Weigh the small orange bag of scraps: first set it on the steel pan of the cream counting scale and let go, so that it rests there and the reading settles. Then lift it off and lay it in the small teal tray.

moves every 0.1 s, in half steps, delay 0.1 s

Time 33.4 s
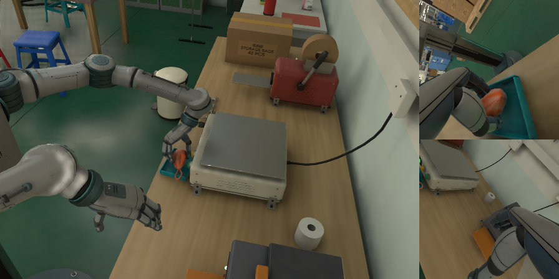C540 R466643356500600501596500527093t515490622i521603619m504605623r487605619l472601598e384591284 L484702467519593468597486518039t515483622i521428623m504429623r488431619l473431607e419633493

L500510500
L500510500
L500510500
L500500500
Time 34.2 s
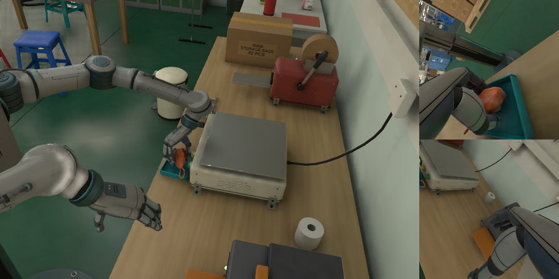C540 R467643356500600501596500527093t515490622i521603619m504605623r487605619l472601598e384591284 L484704467519593468597486518031t515478621i521432623m504433622r488431619l473435607e420634492

Lt501484497m500505499r500501500
Lt501486497i499510498m500504499
L500498500t500494499i500504499m500502499
L500496500t500501500i500499500m500499500r500499500l500499500
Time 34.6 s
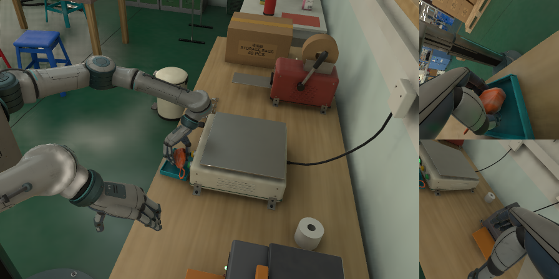C540 R466643356500600501596500527093t515490622i521603619m504605623r487605619l472601598e384591284 L484704467519593468597486518031t515479622i521432623m504434623r488432619l473436607e420634492

L502496500t500503500i500497500m500497500r500496500l500497500
Lt500505500i500496500m500496500r500494500l500495500
L502500500t500514500i500483500m500483500r500485501l500483499
Lt501519500i500481500m500481500r500483501l499479497
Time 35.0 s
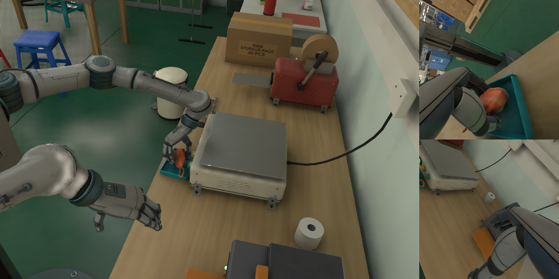C540 R466643356500600501596500527093t515490622i521603619m504605623r487605619l472601598e384591284 L485704467519593468597486518039t514483622i521428623m504430623r488428619l473432607e420634492

L502500500t501513500i500486500r500486500l500483497
L502500500t500504500l500490497
L502500500t500496500
hold
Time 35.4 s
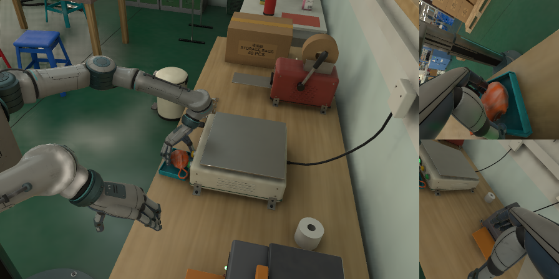C540 R466643356500600501596500527093t515490622i521603619m504605623r487605619l472601598e384591284 L485703467519593468597486518071t515497622i521411623m504412623r488412619l472412604e420634492

L502500500
Ll500501501
L502500500
Ll500500501
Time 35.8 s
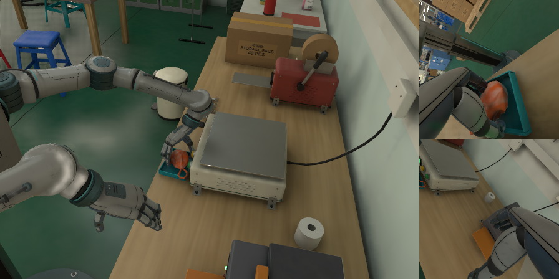C540 R466643356500600501596500527093t515490622i521603619m504605623r487605619l472601598e384591284 L485703467519593468597486518067t515494622i521411623m504412623r488411619l472410604e421634491

L501488504
L498474508t500503500i500497499m500497500r500497500l500497499
L493452515
L485434523t500503500m500496500r500496500l500497499
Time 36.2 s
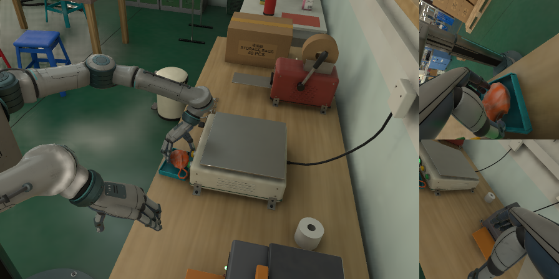C540 R467643356500600501596500527093t515490622i521603619m504605623r487605619l472601598e384591284 L486701468519593468597486518068t515494622i521411623m504411623r488411619l472411604e420633492

L471420531t500512500i500489497m500488500r500489500l500492496
L458414536
L449422536i500492498l499493497
L446436533m500497500r500497500
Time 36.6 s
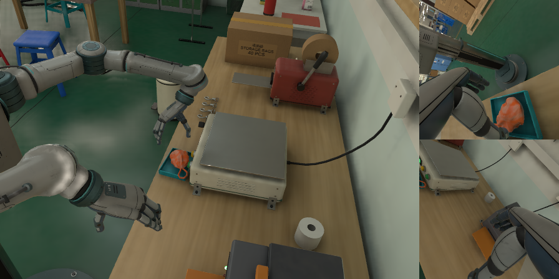C540 R466643356500600501596500527093t515490622i521603619m504605623r487605619l472601598e384591284 L478682475520593468597486519091t515506622i521400620m504399623r487399619l472402600e413625500

L449452526
L457466519r500499500
L473482511
hold
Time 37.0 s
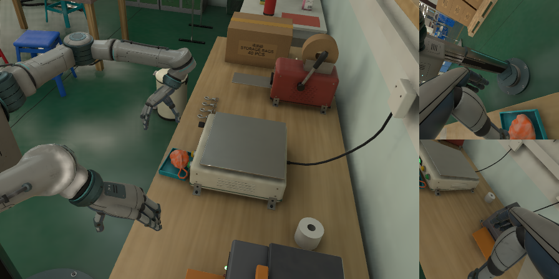C540 R466643356500600501596500527093t515490622i521603619m504605623r487605619l472601598e384591284 L468673480520593468597486519093t515508622i521399620m504397623r487397619l472400599e402622507

hold
L500500498500500500500
L500500500
hold
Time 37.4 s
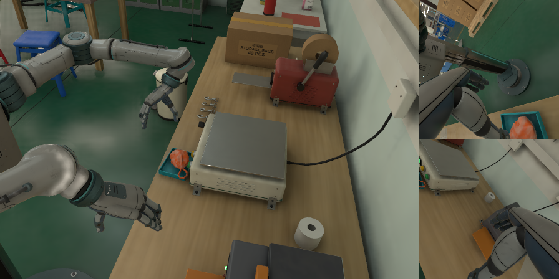C540 R467643356500600501596500527093t515490622i521603619m504605623r487605619l472601598e384591284 L468672480519593468597486518093t515508622i521399620m504397623r487397619l472400599e401621508

L500500500
hold
hold
hold
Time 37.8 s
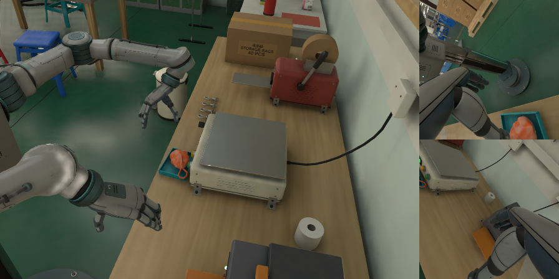C540 R466643356500600501596500527093t515490622i521603619m504605623r487605619l472601598e384591284 L468672480519593468597486519093t515508622i521399620m504397623r487397619l472400599e401621508

hold
hold
hold
hold
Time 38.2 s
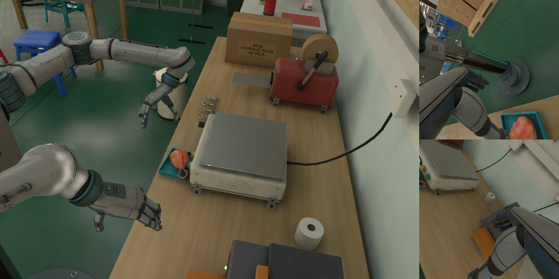C540 R466643356500600501596500527093t515490622i521603619m504605623r487605619l472601598e384591284 L468672480519593468597486519093t515508622i521399620m504397623r487397619l472400599e401621508

done
